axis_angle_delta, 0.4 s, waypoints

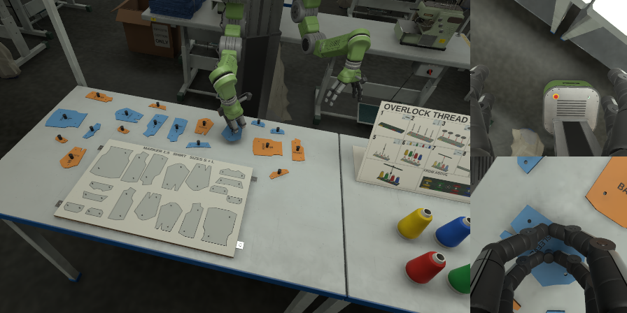R 458 -307 47, -4 27 -96, 99 16 0, 0, tips 18 -6 146, 18 7 146, -18 12 147, -18 -12 147. L 467 195 85, 18 0 -98, 0 -100 0, 126, tips 18 74 147, 18 -74 147, -18 -74 147, -18 74 147. Base. Camera 1244 -649 826, -61 27 -75, 34 94 6

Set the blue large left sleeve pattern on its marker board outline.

right position: 0.5 -1.1 3.2; rotation: 0.00 0.00 1.00 6.8; thumb: 0.0 0.2 -0.1; index: 0.0 -0.3 -0.2; middle: 0.0 -0.7 -0.2; ring: 0.0 0.7 -0.2
left position: 0.0 0.0 0.0
base: 0.0 0.0 0.0
